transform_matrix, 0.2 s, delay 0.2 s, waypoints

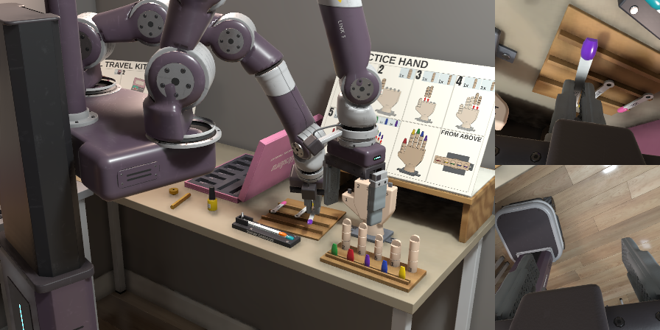R 283 -385 1012, 0 0 -100, 0 -100 0, 94. L 486 -75 838, 35 26 -90, -62 79 -1, 9. Base. Camera -478 -1083 1494, 56 74 -37, 80 -61 -1
right matrix: 1.000 0.000 -0.002 0.283 0.000 -1.000 0.002 -0.385 -0.002 -0.002 -1.000 1.012; gripper: 0.094
left matrix: -0.706 -0.616 0.349 0.486 -0.558 0.788 0.262 -0.075 -0.436 -0.010 -0.900 0.838; gripper: 0.009
base: 0.000 0.000 0.000

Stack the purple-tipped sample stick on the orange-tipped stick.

right matrix: 1.000 0.000 -0.001 0.283 0.000 -1.000 0.001 -0.385 -0.001 -0.001 -1.000 1.012
left matrix: -0.106 -0.993 0.050 0.417 -0.893 0.117 0.434 -0.024 -0.437 0.001 -0.899 0.841; gripper: 0.000
base: 0.000 0.000 -0.001
